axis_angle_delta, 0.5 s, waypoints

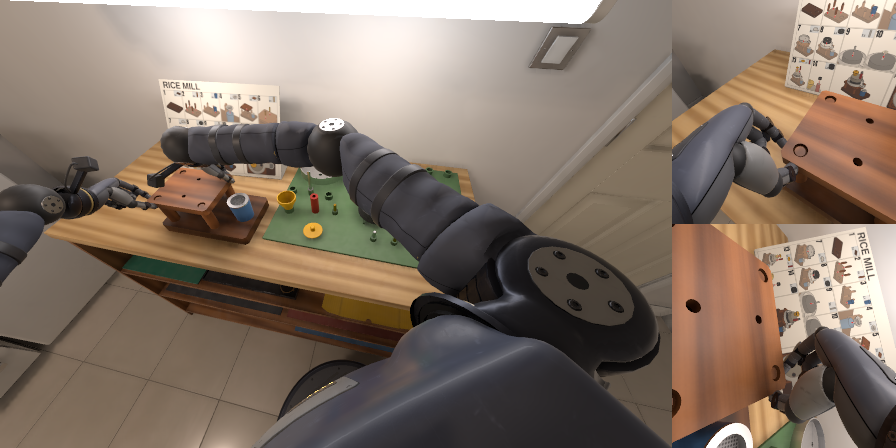R 732 -67 118, 6 -39 -92, 100 5 4, 13, tips 15 27 123, 15 64 124, 6 45 62, -10 43 56, -22 41 51. L 745 141 116, 7 -52 -85, -100 -7 -4, 10, tips 15 -30 123, 15 -66 124, 6 -45 63, -10 -43 56, -22 -42 51. Base. Head -34 52. Camera 113 -42 553, 52 -35 -78, -56 -83 0

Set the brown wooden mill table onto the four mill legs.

right position: -0.1 0.9 -0.1; rotation: 0.77 -0.14 0.63 0.8; gripper: 1.6; thumb: 0.0 -0.3 0.0; index: 0.0 0.3 0.0; middle: 0.0 0.0 0.0; ring: 0.0 0.0 0.0; little: 0.0 0.0 0.0
left position: -0.2 -1.1 -0.2; rotation: -0.59 0.41 -0.70 0.7; gripper: 1.4; thumb: 0.0 0.3 0.0; index: 0.0 -0.3 0.1; middle: 0.0 0.0 0.0; ring: 0.0 0.1 0.0; little: 0.0 0.0 0.0
base: 0.0 0.0 0.0
